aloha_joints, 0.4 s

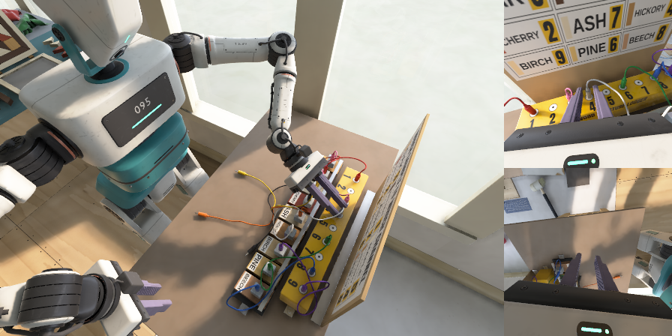R joints 99 76 -90 116 105 -85 -35, 401 -297 171, 7 25 -96, -97 26 0, 33. L joints 88 41 -113 105 10 -50 -83, 651 147 104, 87 -16 -47, -18 -98 0, 27. Torso joints 340. Base. Camera 655 -271 788, -35 49 -80, 84 53 -4
[1.530, 0.715, -1.967, 1.825, 0.178, -0.868, -1.450, 0.21, 1.730, 1.330, -1.563, 2.019, 1.829, -1.483, -0.606, 0.26, 0.340, 0.000, 0.000, 0.000]

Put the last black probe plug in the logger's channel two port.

[1.686, 0.835, -1.941, 2.126, 0.363, -1.062, -1.519, 0.21, 1.729, 1.331, -1.563, 2.018, 1.828, -1.482, -0.608, 0.26, 0.340, 0.000, 0.000, 0.000]
